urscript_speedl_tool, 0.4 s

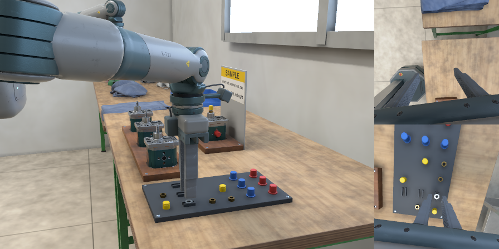R -1 319 702, 0 100 0, 27 0 -96, 26. L -303 155 1583, 0 100 1, 93 0 37, 95. Base. Camera 368, 0 25 97, 100 1 0

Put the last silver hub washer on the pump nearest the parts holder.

speedl(in_tool([-0.001, 0.001, 0.039, 0.00, 0.00, 0.00]), a=5) # right
rq_move(204) # right
speedl(in_tool([0.000, 0.000, 0.000, 0.00, 0.00, 0.00]), a=5) # left
rq_move(66) # left
set_base([0.000, 0.000, 0.000])
